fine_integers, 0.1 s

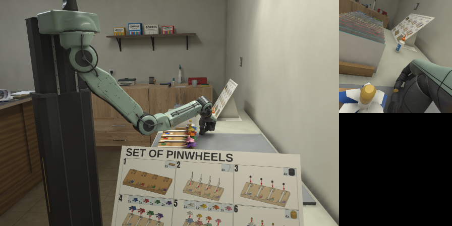R 196 690 13, -21 3 -98, -17 98 7, 0, tips 22 41 127, 25 68 129, 8 52 86, -13 49 76. Base. Camera 1105 -573 498, -67 71 -22, 73 68 -2
19634,69018,1296,2655,-29176,-754,46,2245,4058,12742,2529,6846,12919,823,5182,8590,-1348,4856,7627,0,0,0

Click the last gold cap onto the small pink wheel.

20140,68971,2574,2656,-29177,-758,0,2365,5028,12364,2680,5977,12546,823,5181,8190,-1348,4856,7327,22,0,4
